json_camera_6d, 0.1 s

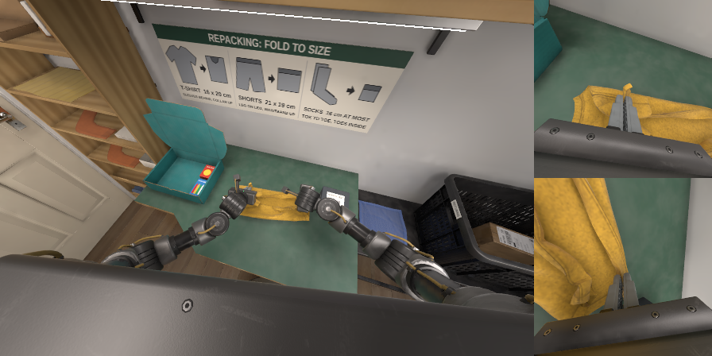R 165 91 834, 11 8 99, 17 -98 6, 4. L -87 53 826, 15 -21 96, 98 17 -12, 3. Base. Head 6 54. Camera 767, 0 -58 -81
{"right": {"position": [0.165, 0.091, 0.834], "rotation": [-0.979, -0.164, 0.118, 0.172, -0.983, 0.060], "gripper": 0.004}, "left": {"position": [-0.087, 0.053, 0.826], "rotation": [0.135, -0.963, -0.233, 0.979, 0.167, -0.120], "gripper": 0.003}, "base": [0.000, 0.000, 0.000], "head": [0.101, 0.951]}

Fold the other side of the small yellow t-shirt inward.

{"right": {"position": [0.164, 0.096, 0.834], "rotation": [-0.979, -0.165, 0.119, 0.168, -0.986, 0.019], "gripper": 0.006}, "left": {"position": [-0.090, 0.073, 0.823], "rotation": [0.135, -0.959, -0.248, 0.979, 0.168, -0.117], "gripper": 0.000}, "base": [0.000, 0.000, 0.000], "head": [0.102, 0.950]}
